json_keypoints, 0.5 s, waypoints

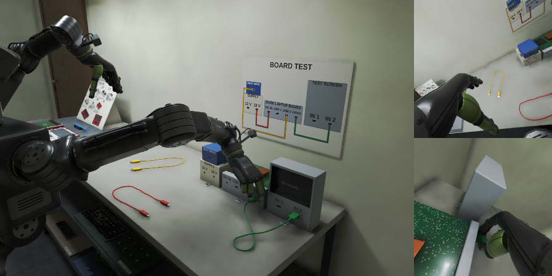R 477 -572 50, 11 -8 -99, -43 -90 2, 13, tips 10 34 124, 23 61 126, 10 64 125, -10 41 59, -21 38 54. L 354 -68 358, 0 0 -100, -100 0 0, 96, tips 15 12 123, 21 -106 124, 4 -106 125, -13 -107 122, -28 -104 102. Base. Camera -315 -890 521, 81 50 -31, 53 -85 0
{"right": {"points": [463.7, -562.7, 168.9, 484.0, -556.6, 49.6, 469.7, -586.9, 50.4], "thumb": [10.0, 33.7, 123.7], "index": [22.9, 60.7, 126.2], "middle": [10.0, 63.7, 125.3], "ring": [-10.0, 40.6, 59.1], "little": [-20.7, 38.4, 54.1]}, "left": {"points": [353.6, -68.5, 478.4, 295.5, -68.2, 358.4, 411.5, -68.2, 358.4], "thumb": [15.0, 12.0, 123.1], "index": [21.1, -105.6, 124.2], "middle": [4.0, -106.2, 125.3], "ring": [-12.6, -106.9, 121.5], "little": [-28.2, -104.4, 102.2]}, "base": [0.0, 0.0, 0.000]}

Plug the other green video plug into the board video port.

{"right": {"points": [471.9, -560.1, 169.3, 489.2, -559.4, 50.2, 480.8, -577.6, 50.5], "thumb": [20.7, 76.6, 99.8], "index": [19.2, 33.2, 113.4], "middle": [4.5, 39.4, 112.8], "ring": [-10.1, 40.8, 58.6], "little": [-20.1, 37.6, 54.1]}, "left": {"points": [353.4, -67.8, 478.5, 295.4, -67.8, 358.5, 411.4, -67.8, 358.5]}, "base": [-0.1, 0.0, -0.001]}
